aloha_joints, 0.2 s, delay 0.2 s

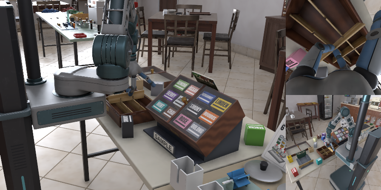R joints 48 -104 25 125 -1 29 -34, 348 149 88, 0 3 -100, -1 100 3, 0, tips 0 -8 157, 125 0 136, 0 9 157, -126 0 136. Torso joints 586. Base. Camera -165 -1065 594, 40 84 -37, 90 -43 1
[0.831, -1.807, 0.441, 2.179, -0.020, 0.502, -0.592, 0.00, 0.000, -0.008, 0.157, 0.125, 0.000, 0.136, 0.000, 0.009, 0.157, -0.126, 0.000, 0.136, 0.586, 0.000, 0.000, 0.000]

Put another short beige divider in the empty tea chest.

[0.829, -1.806, 0.458, 2.181, -0.019, 0.483, -0.592, 0.00, 0.000, 0.009, 0.146, 0.125, 0.000, 0.137, 0.000, -0.018, 0.137, -0.126, 0.000, 0.136, 0.586, 0.000, 0.000, 0.000]
